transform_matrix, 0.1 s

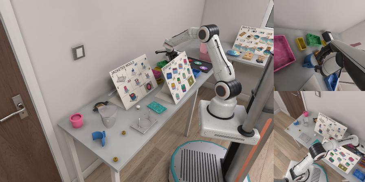R 432 -586 93, -25 -2 -97, 11 -99 0, 26, tips 21 43 176, 34 90 178, 9 90 178, -14 57 94, -31 55 85. Base. Camera 381 1045 879, 19 -81 -56, -97 -23 1
matrix: 0.961 0.109 -0.255 0.432 0.107 -0.994 -0.024 -0.586 -0.256 -0.004 -0.967 0.093; gripper: 0.026; thumb: 0.021 0.043 0.176; index: 0.034 0.090 0.178; middle: 0.009 0.090 0.178; ring: -0.014 0.057 0.094; little: -0.031 0.055 0.085
base: 0.000 0.000 0.000

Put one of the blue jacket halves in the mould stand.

matrix: 0.957 0.118 -0.264 0.432 0.115 -0.993 -0.028 -0.576 -0.265 -0.004 -0.964 0.072; thumb: 0.022 0.043 0.176; index: 0.033 0.089 0.178; middle: 0.009 0.089 0.177; little: -0.030 0.056 0.085
